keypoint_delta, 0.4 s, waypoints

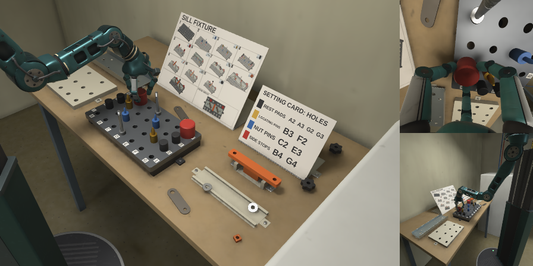R -208 694 1015, 1 100 0, -91 0 -42, 45, tips 0 -30 152, 27 16 152, -27 16 153. Base. Camera 776, 1 66 76, 100 -1 0

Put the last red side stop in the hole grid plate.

R500497501503501502493501495t500497500i503501500m497501500 B500500500
